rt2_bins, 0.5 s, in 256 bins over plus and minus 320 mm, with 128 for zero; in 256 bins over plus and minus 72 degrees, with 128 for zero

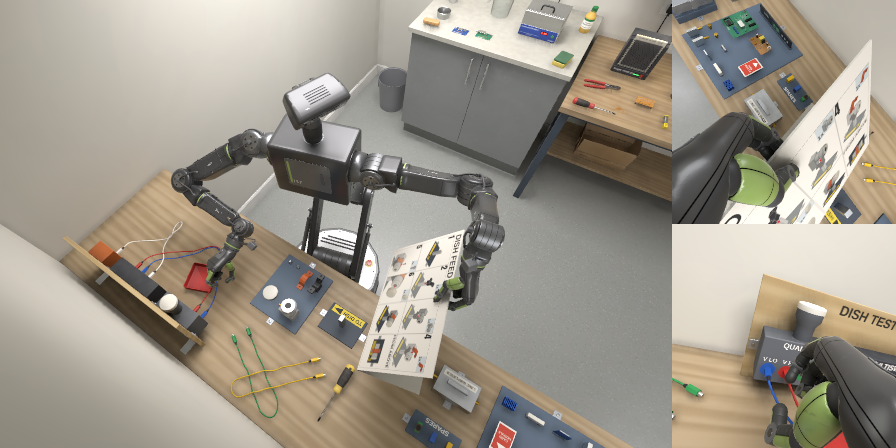R 487 -216 120, 57 11 -81, 73 -52 44, 14, tips 18 26 106, 17 67 108, 6 43 74, -10 40 66, -21 39 59. L 413 503 404, 22 -66 -72, -49 -71 50, 0, tips 22 -46 121, 23 -59 124, 6 -52 122, -10 -43 56, -22 -42 51. Base. Camera 823 412 1364, -48 -22 -85, -33 94 -5

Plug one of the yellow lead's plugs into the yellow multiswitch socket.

0 127 127 128 128 128 128 217 128 128 128 128 128 128 128 128 128 128 128 128 128 128 128 127 126 129 128 128 128 255 128 128 128 128 128 128 128 128 128 128 128 128 128 128 128 133 140 122
